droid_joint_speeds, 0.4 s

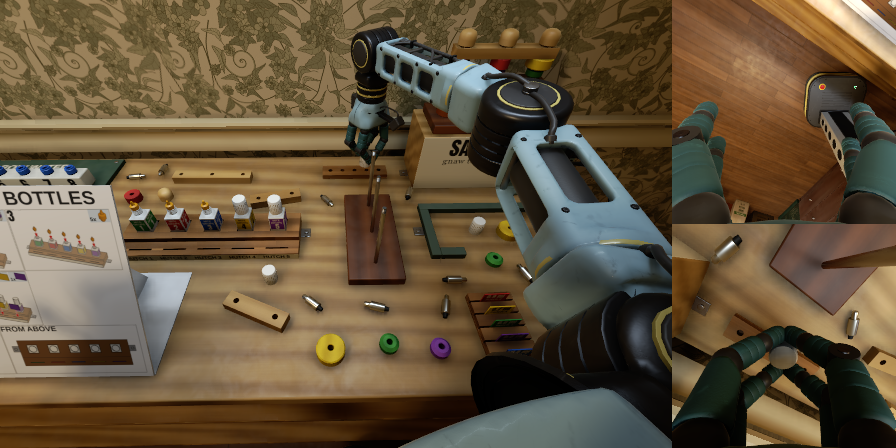R joints 96 40 -99 44 97 -89 -94, 604 -405 103, 0 0 -100, -12 99 0, 0, tips 19 -5 132, 19 6 132, -19 5 130, -19 -7 130. L joints 31 115 -13 119 -61 96 -69, 329 403 242, 0 0 -100, 0 -100 0, 112, tips 19 66 131, 19 -66 131, -19 -66 131, -19 66 131. Torso joints 680. Base. Head -30 48. Camera 121 -40 519, 58 -34 -74, -51 -86 0

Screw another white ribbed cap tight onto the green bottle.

[0.25, -0.03, 0.08, 0.50, 0.04, -0.25, -1.33, 1.00, 0.000, 0.000, 0.000, 0.000, 0.000, 0.000, 0.000, 0.000, 0.000, 0.000, 0.000, 0.000, 0.01, 0.00, 0.00, 0.00, 0.01, 0.01, 0.00, 0.00, 0.000, 0.000, 0.000, 0.000, 0.000, 0.000, 0.000, 0.000, 0.000, 0.000, 0.000, 0.000, -0.002, 0.000, 0.000, 0.000, 0.00, 0.00]
